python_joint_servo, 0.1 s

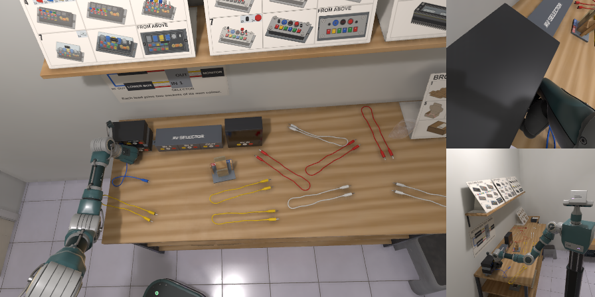R joints 31 21 70 64 -33 -84 88, 346 -657 24, 45 3 -89, -81 -40 -43, 1, tips 18 34 106, 19 55 108, 7 45 63, -10 43 56, -22 42 51. Torso joints 856. Base. Camera -389 -351 1276, 24 -35 -91, -92 -37 -10
arm.servo_j([0.537, 0.361, 1.224, 1.114, -0.576, -1.458, 1.531])
arm.gripper.move(0.001)
arm.move_thumb(0.018, 0.034, 0.106)
arm.move_index(0.019, 0.055, 0.108)
arm.move_middle(0.007, 0.045, 0.063)
arm.move_ring(-0.010, 0.043, 0.056)
arm.move_little(-0.022, 0.042, 0.051)
torso.move(0.856)
base.move(0.000, 0.000, 0.000)

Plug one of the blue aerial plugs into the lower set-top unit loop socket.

arm.servo_j([0.538, 0.366, 1.224, 1.107, -0.577, -1.455, 1.534])
arm.gripper.move(0.000)
arm.move_thumb(0.020, 0.044, 0.101)
arm.move_index(0.021, 0.046, 0.102)
arm.move_middle(0.007, 0.044, 0.063)
arm.move_ring(-0.011, 0.042, 0.056)
arm.move_little(-0.021, 0.042, 0.051)
